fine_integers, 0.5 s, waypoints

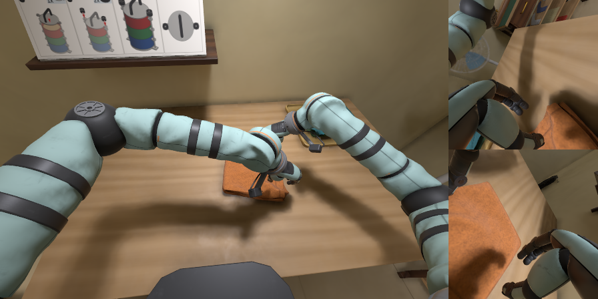R 514 -187 873, 24 -4 -97, 17 98 0, 39, tips 13 14 105, 18 65 106, 4 65 105. L 383 -199 867, 22 -3 -98, 13 99 0, 40, tips 13 -14 104, 17 -65 106, 4 -66 105. Base. Head -5 42. Camera 170 -9 1311, 61 -6 -79, -9 -100 1
51440,-18656,87345,2519,28894,-303,3897,1280,1373,10455,1768,6515,10555,386,6544,10519,38263,-19903,86684,1959,29128,-240,3957,1253,-1351,10446,1747,-6549,10553,351,-6585,10532,0,0,0,-883,7333

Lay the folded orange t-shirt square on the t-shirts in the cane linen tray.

52822,-6731,84018,2504,26141,-742,3977,1295,1315,10454,1765,6597,10555,411,6571,10518,41428,-4413,83991,2429,26134,-681,3988,1254,-1281,10455,1749,-6542,10557,351,-6577,10537,1,7,2,-880,7328
